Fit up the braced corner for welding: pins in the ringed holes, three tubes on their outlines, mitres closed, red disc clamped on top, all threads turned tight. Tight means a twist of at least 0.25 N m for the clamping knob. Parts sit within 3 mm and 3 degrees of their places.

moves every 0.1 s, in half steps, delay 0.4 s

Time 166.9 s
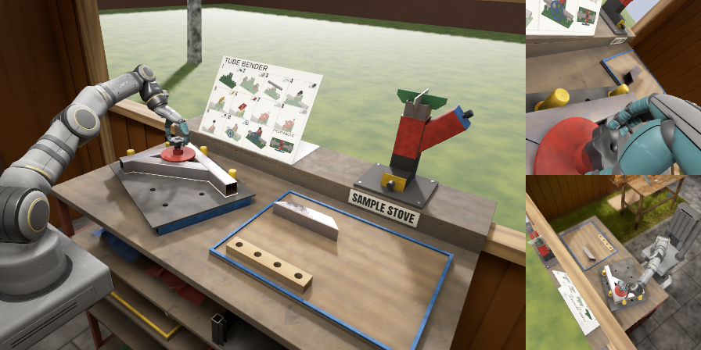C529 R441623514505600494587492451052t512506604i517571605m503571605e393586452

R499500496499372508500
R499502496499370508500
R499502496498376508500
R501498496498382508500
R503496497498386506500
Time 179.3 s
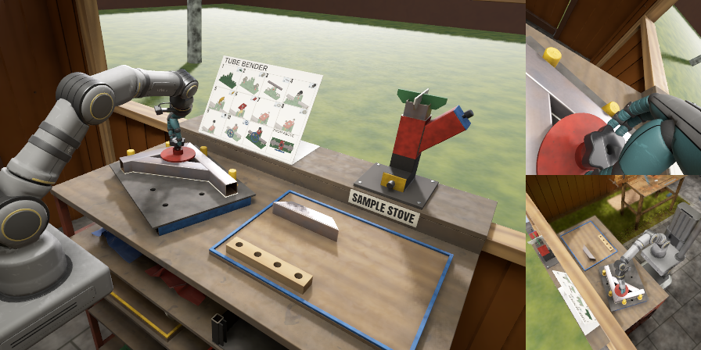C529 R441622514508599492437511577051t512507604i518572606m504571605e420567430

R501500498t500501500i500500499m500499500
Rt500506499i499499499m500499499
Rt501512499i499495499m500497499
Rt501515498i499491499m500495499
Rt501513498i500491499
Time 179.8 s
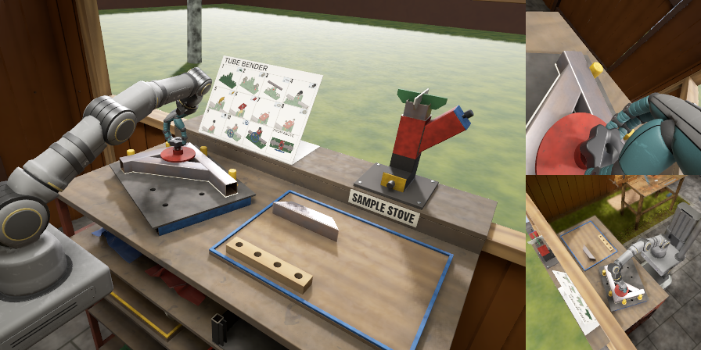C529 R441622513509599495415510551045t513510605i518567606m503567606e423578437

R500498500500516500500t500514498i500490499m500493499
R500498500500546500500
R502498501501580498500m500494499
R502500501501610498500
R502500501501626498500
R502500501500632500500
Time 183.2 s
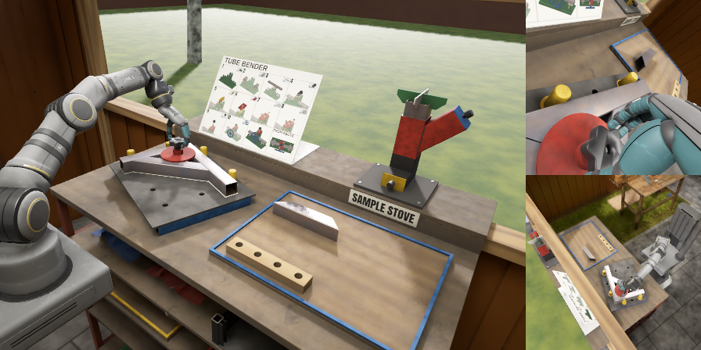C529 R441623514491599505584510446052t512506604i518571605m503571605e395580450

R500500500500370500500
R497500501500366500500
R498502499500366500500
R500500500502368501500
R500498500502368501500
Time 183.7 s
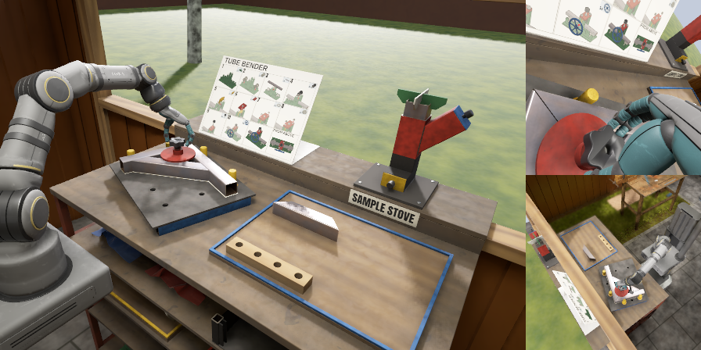C529 R441622514490599498598511519052t513507604i518571605m503571605e389561436

R502498501501366503500
R503498499501366503500
R503498499501366503500
R501498498501366504500
R501498498501368504500
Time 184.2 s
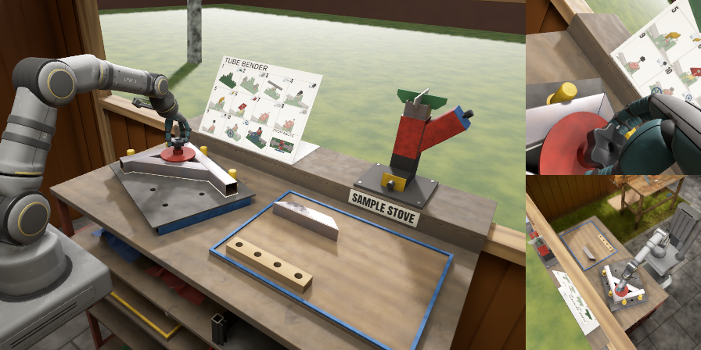C529 R440623514498599489528511595051t513507604i518571605m503571605e403555424

R503500497501384504500
R503500497501406503500t500503500i500497500m500497500
R503500497499444502500t500505500i500495500m500495500
Rt500505500i500495500m500495500
Rt500501500i500495500m500495500
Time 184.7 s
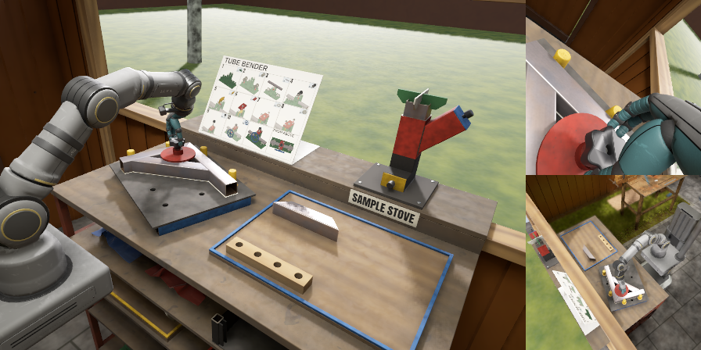C529 R441622514508599493430511571051t513507604i518571605m503571605e421569431

R501500498500500500500t500499500i500501500m500497500
Rt500505500i500497500m501498500
Rt500511499i500494499m501498499
Rt501516498i500491499m501496499
R503498499500504500500t501514498
R503498499500530500500t500514498i499490499m500494499
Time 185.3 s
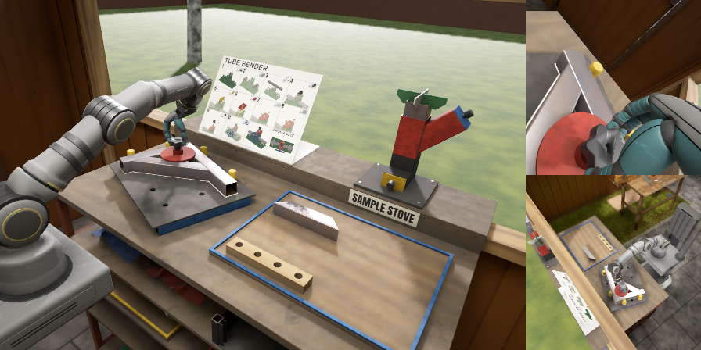C529 R441623513509599495415510552044t513510605i518567605m503567606e423578437

R502500501500562500500
R500500500500596500500
R502500501500618500500t501514498
R502500501500630500500
R504500501501634498500
R504500499501634498500
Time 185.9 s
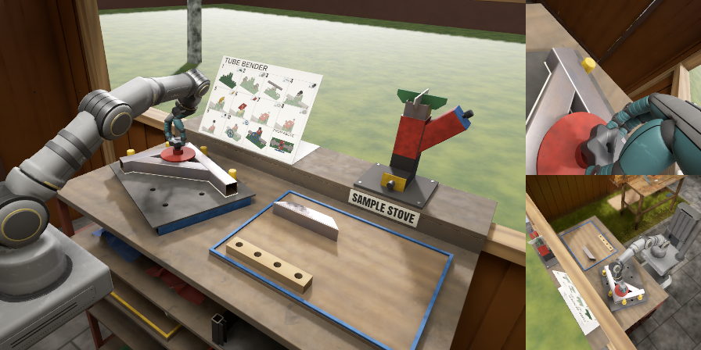C529 R441623513507599493431510572042t513511604i518566605m503566605e420567430

R504500499500632500500
R504500499500632500500
R504500499498634499500
R504500499499634497500
R505500497497634497500
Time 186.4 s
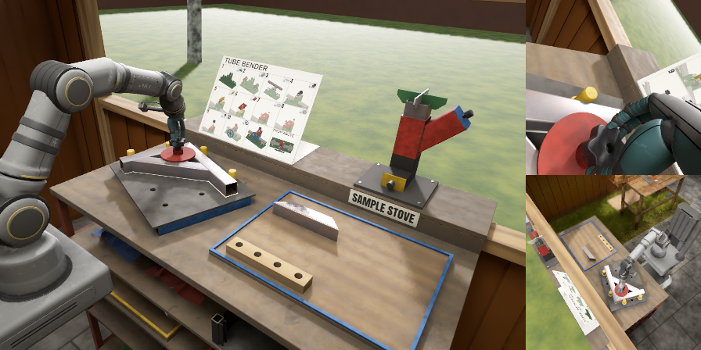C529 R441623514497599490529510595042t513512604i518566605m503566605e402555424

R505498497499634497500
R503498497499632497500
R503498497501616498500
R501498498500594500500
R501500498500556500500
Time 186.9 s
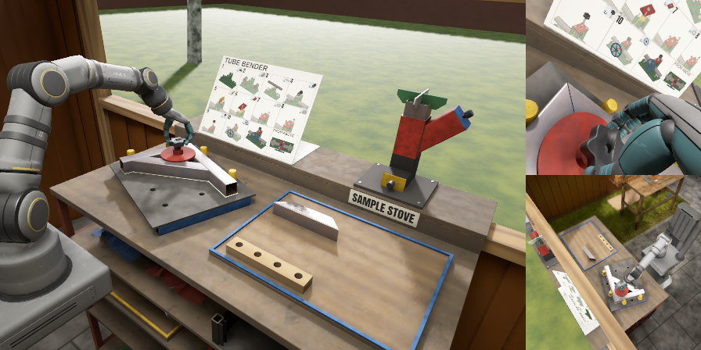C529 R441623514489599498598511519042t513511604i518566605m503566605e390563438

hold
R501498498499506502500
hold
hold
hold
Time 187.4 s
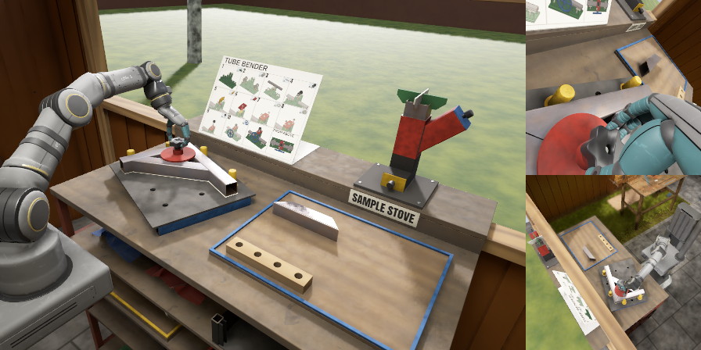C529 R441623514492600505584510447042t512511604i518566605m503566605e395579449

hold
hold
Rt503515498i500492499
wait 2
Rt501508499i499496499m500497499
Rt499500500i499500500m500499500
Rt500499500i500501500m500501500
R501498498t500498500i500501500m500502500
Rt500498500i500502500m500502500
Rt500497500i500503500m500503500
Ri500503500m500503500
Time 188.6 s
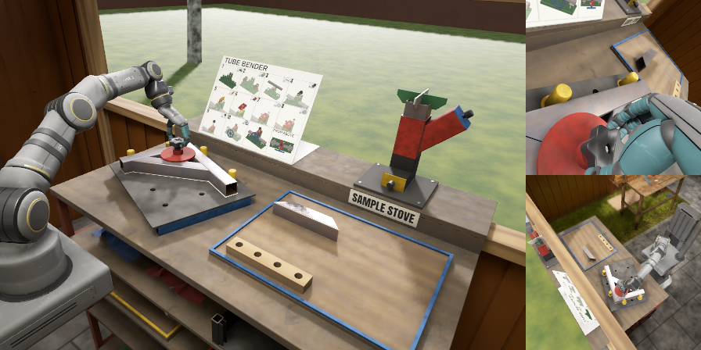C529 R441623514491599505584510446047t513509604i518568605m503568606e395580449

Rt500499500
R503498499500484500500
R502498501500454500500
R500498500502420501500
R500500500502392501500
R500500500500376500500t500501500
R500500500500368500500
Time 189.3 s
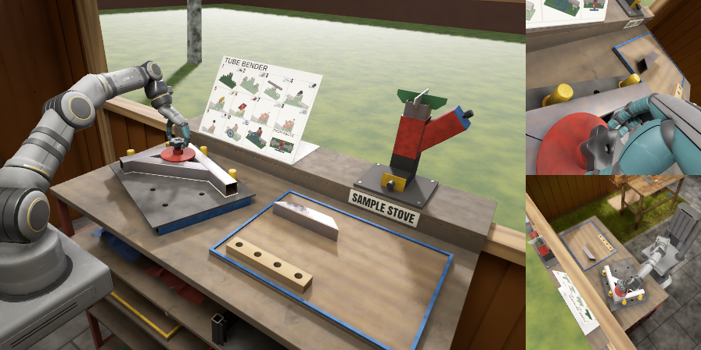C529 R441623514491599504589510456052t512507604i518571605m503571606e393576447

R498500499500366500500
R498500499502366501500
R500498500502368501500
R502498501502368501500
R502498501501368503500
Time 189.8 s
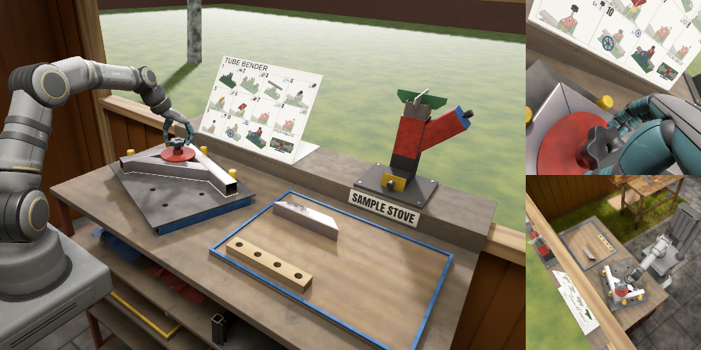C529 R441623514491599494586511550051t512507604i518571605m503571606e393557431

R501498498501366503500
R501498498501366504500
R501498498501366504500
R503498499501376504500
R503500497501394504500
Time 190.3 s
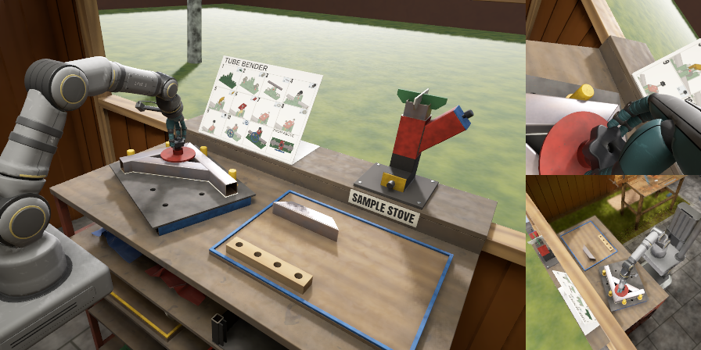C529 R440623513502599489496511599051t512507604i518571605m503571606e410557424

R503500497499424502500t500505500i500495500m500495500
R501500496499460502500
Rt500505500i500495500m500495500
R501500498t500499500i499500500
Rt500505500i500497500
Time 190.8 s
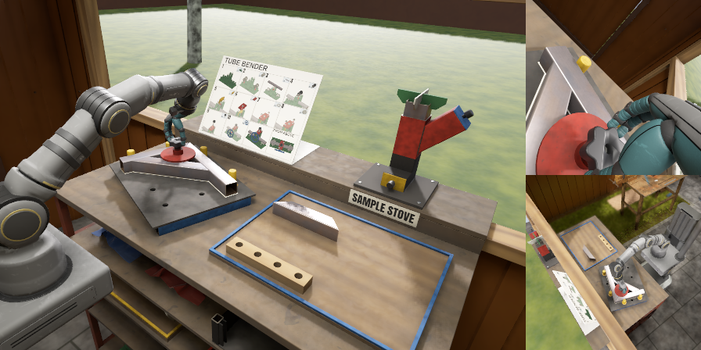C529 R441622513509599494418510556049t512508604i518570605m503570606e423575435

Rt501510499i500494499m501497499
Rt501515498i500491499m501495499
hold
R500500500500516500500t500514498i499490499m500494499
R500500500500546500500
R500498500501580498500e472416451
R502500501501608498500t501515498
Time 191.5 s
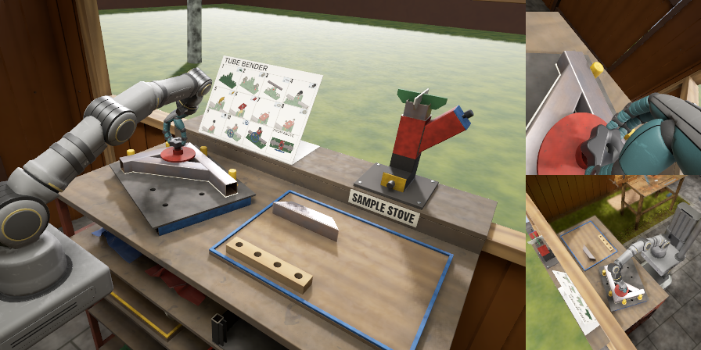C529 R441623513509599495415510552043t513512604i518567605m503567606e423578436

R504500501501624498500
R504500501500632500500
R504500499500632500500
R504500499500632500500
R505500497501632498500
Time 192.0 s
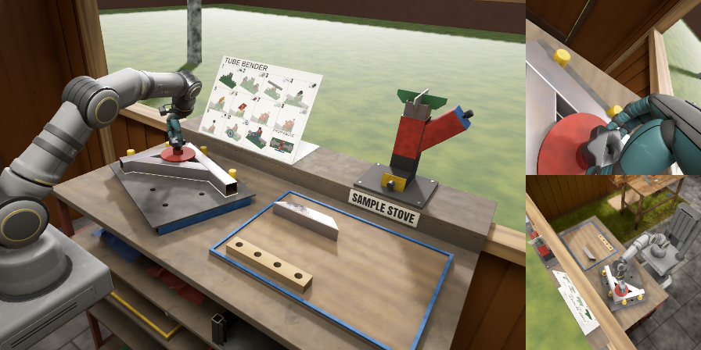C529 R441623513504599490464511593042t512511604i518566605m503566605e415561426

R505500497499634497500
R505500497499634497500
R505500497499634497500
R505500497499634497500
R505500497499634497500
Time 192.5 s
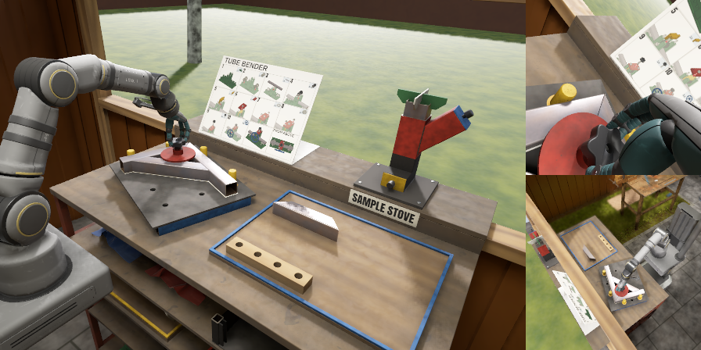C529 R441623514492599492565511575042t513512604i518567605m503567606e397555427

R503500497499624497500
R501498496498606499500
R501500496500574500500
R501500498500538500500
hold
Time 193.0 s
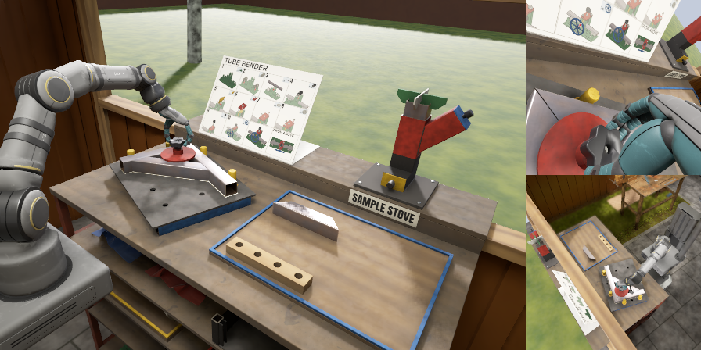C529 R441623514490599502597510478042t513511605i518566606m503566606e390569443

hold
hold
Rt500511499i500494499m500496499
Rt500504500i500498500m500499500
Rt500499500i500501500m500501500
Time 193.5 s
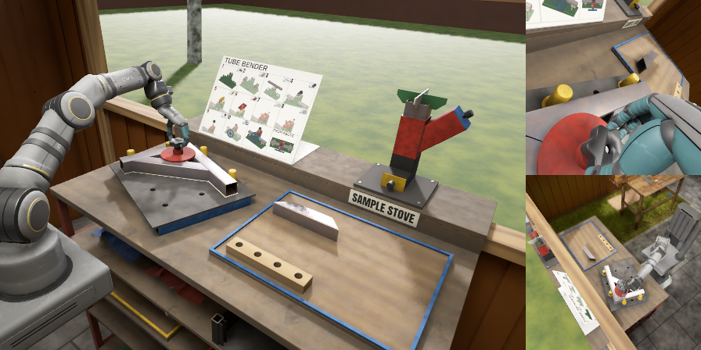C529 R441623514492600505585510448044t513510605i518567606m503567606e395579449

Rt500499500i500501500m500501500
Rt500498500i500502500m500502500
Rt500498500i500502500m500502500
Rt500496500i500503500m500503500
Rt500498500i500503500m500503500
R503498499500496500500
R503498499500470500500
R501498498500440500500t500501500
R500498500501406503500
R500500500499382502500
R500500500500370500500
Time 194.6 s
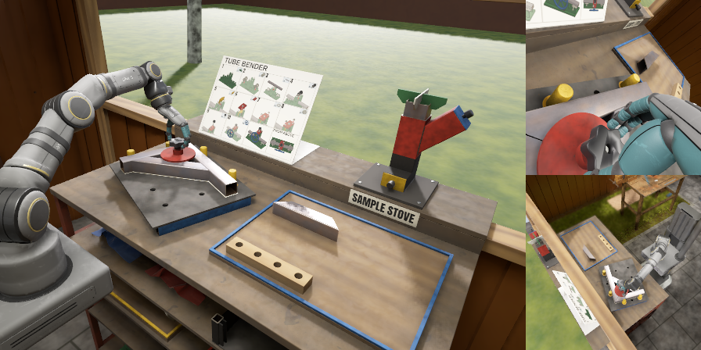C529 R442623514491600504588510453052t513507605i518571606m503571606e393577448

R498500499502368501500
R498500499502368501500
R498500499502368501500
R500498500500368500500
R502498501500368500500
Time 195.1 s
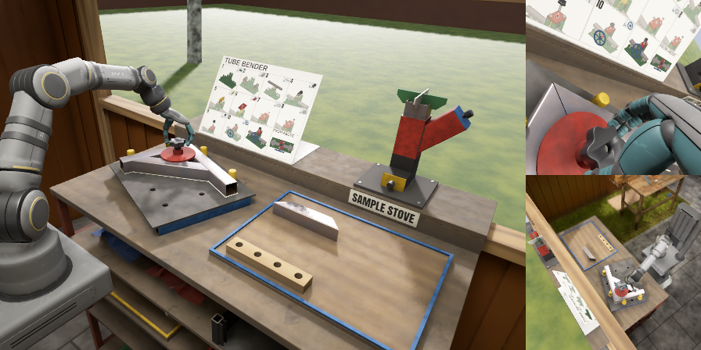C529 R441623514490599495590511541052t513507605i518571606m503571606e391558432

R502498501501368503500
R502498501501366504500
R501498498501366504500
R501498498501370504500
R503498497501386504500
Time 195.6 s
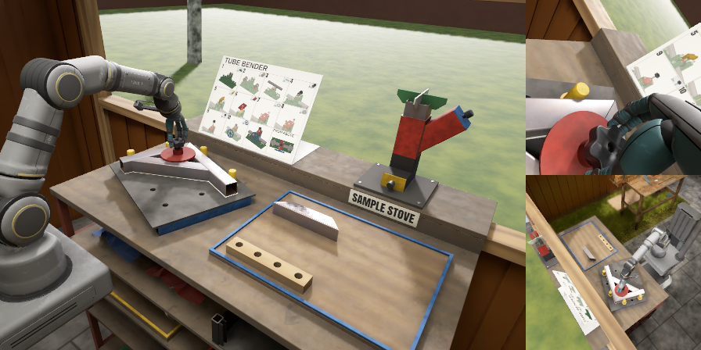C529 R440623513501599489507511599052t513507605i518572606m503571606e408556424

R503500497501408504500t500502500i500498500m500497500
R503502497499444502500t500508500i500492500m500495500
Rt500506500i500490500m500495500
R501500498500494500500t500499500i500495500m500494500
Rt499500500i499499500m501499500
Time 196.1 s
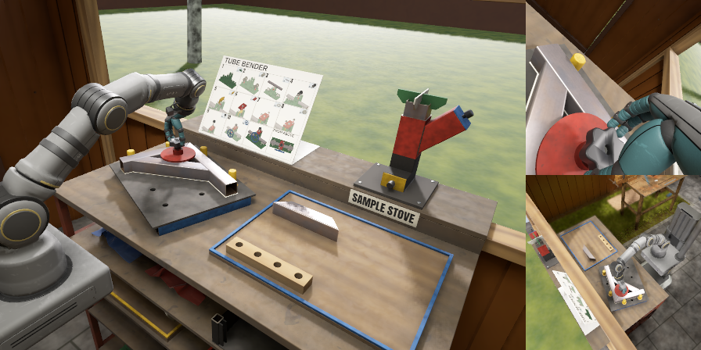C529 R441622513509599494421510561051t513508605i518571606m503571606e422574434

Rt500507499i499496499m501499499
Rt500513499i500493499m500498499
Rt501515498i500491499m500496499
R501498498500506500500m500495499
R500498500500530500500t500514498i499489499m500494499
R500498500500562500500
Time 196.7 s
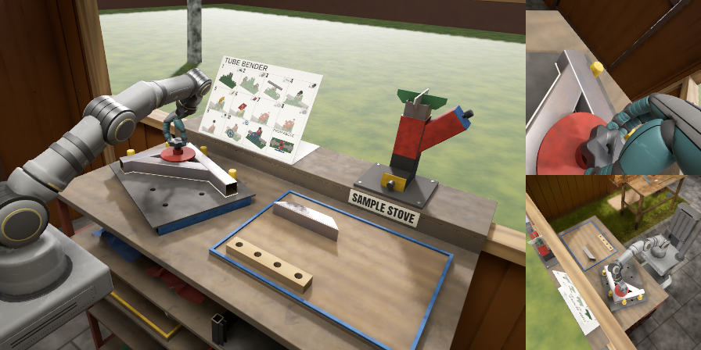C529 R441623513509599495415510552044t513511605i518567605m503567605e423577436

R502500501500594500500e460414447
R502500501500616500500
R502500501500628500500
R504500499500632500500
R504500499501632498500
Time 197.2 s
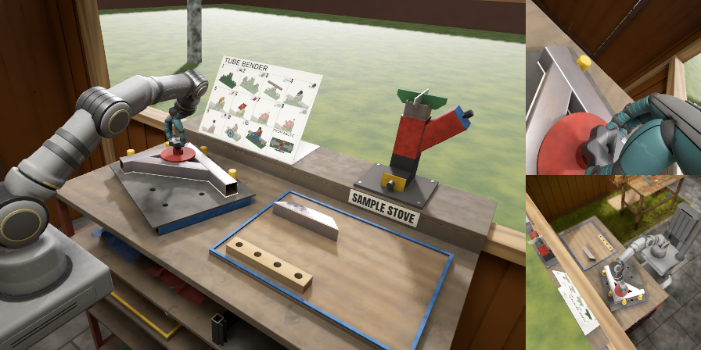C529 R441623513507599492438510578042t512511605i518566606m503566605e420567430

R504500499499632497500
R504500499498632499500
R505500497498632499500
R505500497499632497500t502514498i500490498
R505500497499632496500
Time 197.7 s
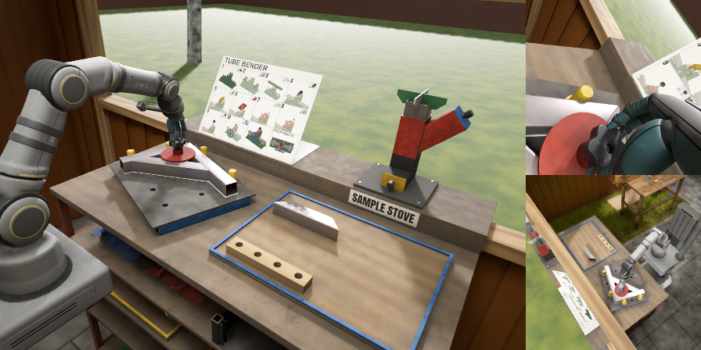C529 R441623514495599491547511588042t512512604i518566606m503567605e402555425

R503498497499634497500
R503498497499630497500
R501498496499614497500
R501498496498592499500
R501498498500556500500
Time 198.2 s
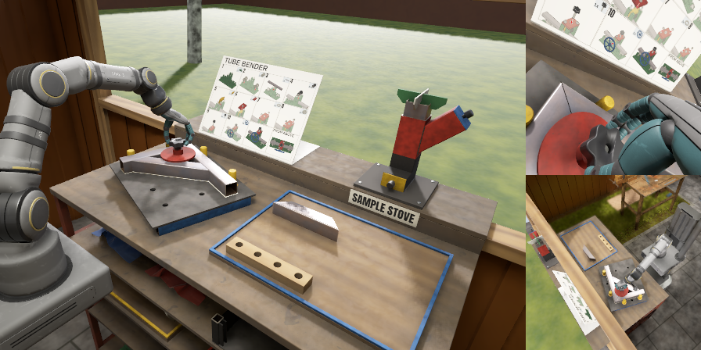C529 R441623514489599499599511510042t513511605i518566605m503566605e389562437

hold
R501498498
hold
hold
Rt501508499i499495499m500498499
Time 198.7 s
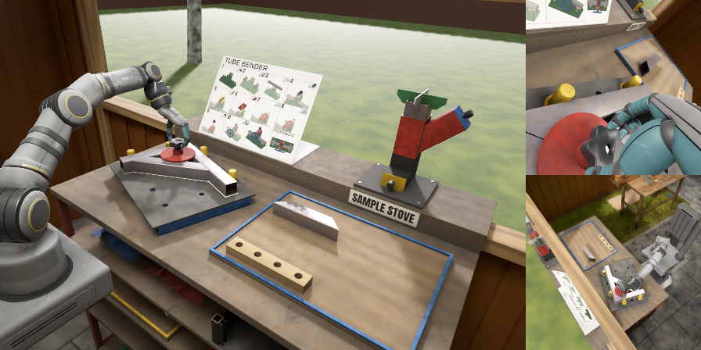C529 R441623514492600505585510449042t512511604i518566605m503566605e394578449

Rt499500500i500499500m500499500
Rt500499500i500501500m500501500
Rt500498500i500501500m500502500
Rt500498500i500502500m500502500
Rt500497500i500503500m500503500
Ri500503500m500503500
Rt500499500
R503500499500486500500
R503500499500456500500
R500498500500422500500i499500500
R498498499499394502500
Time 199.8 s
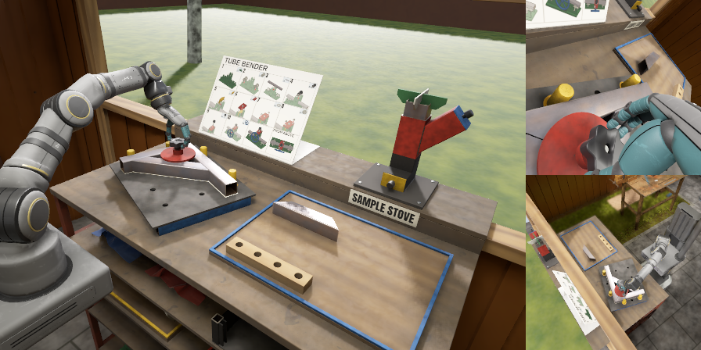C529 R441623514491599505586510449051t512507605i518571605m503571605e394578449

R500500500499378502500
R498500499502370501500
R498500499502368501500
R498498499502368501500
R500498500500368500500
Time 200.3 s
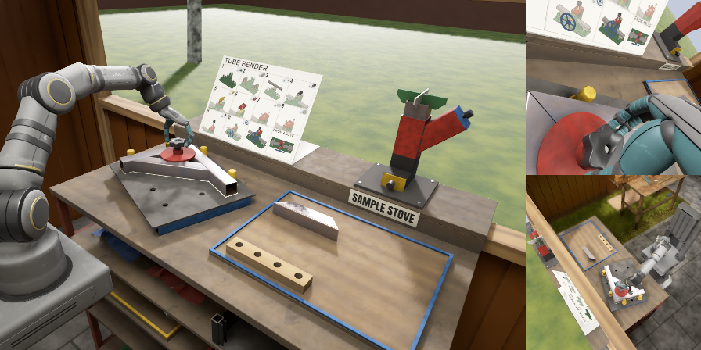C529 R441623514489599498599511511052t512507604i518571605m503571605e389563438

R502498501502368501500
R502498501501370503500
R502498501501370503500
R501498498501368503500
R501498498501366504500
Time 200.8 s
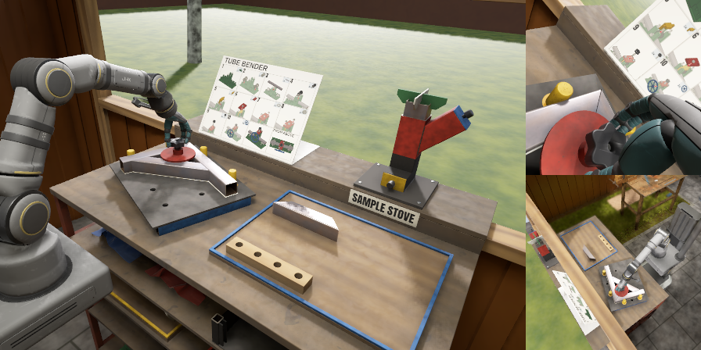C529 R440623513497599489537511592052t512507604i517571605m503571605e402555425

R503498497501376504500
R505500497501396504500
R503500497499428502500t501506500i500495500m501495500
R501502496499462502500t501510500
Rt500505500i500495500m500495500
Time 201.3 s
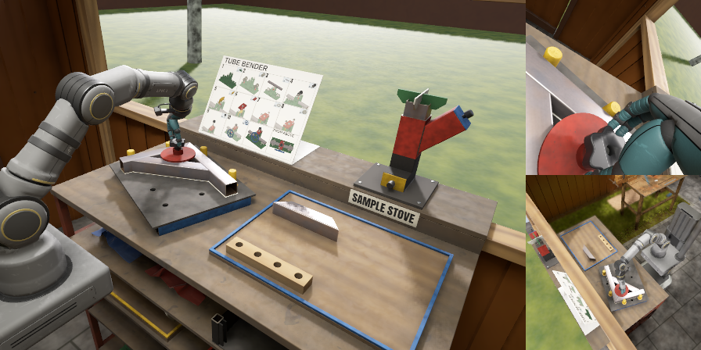C529 R440623514508599492437511577052t512507604i517571605m503571605e420567430

R501500498t500499500i501500500
Rt500504500i500497500
Rt501510499i500494499m500497499
Rt501515498i499491499m501496499
Rm501495499
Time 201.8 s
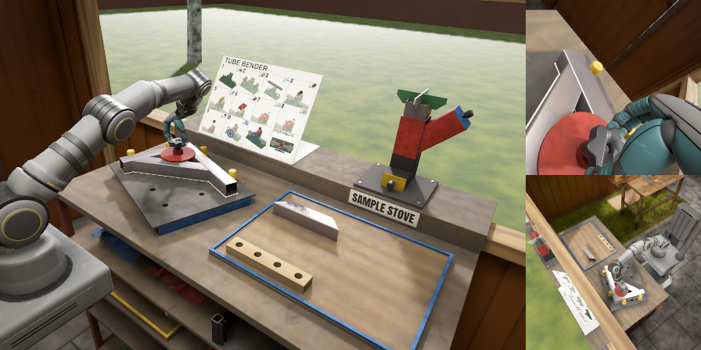C529 R441623513509600495416510553045t513510605i518568605m503567606e423577436

R500498500500516500500t501515498i500491499m500494499
R500500500500544500500m500494499
R502500501500578500500
R502500501500606500500i499491499
R502500501499624497500
R502500501499630497500
R504500499501632498500
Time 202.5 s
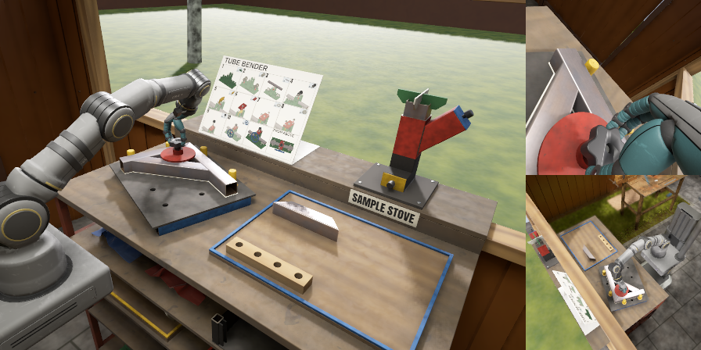C529 R441623513507599493426510567042t513512605i518566605m503567605e421569431

R504500499500632500500
R504500499500632500500
R504500499501630498500
R505500497499632497500e425522550
R505500497499632497500
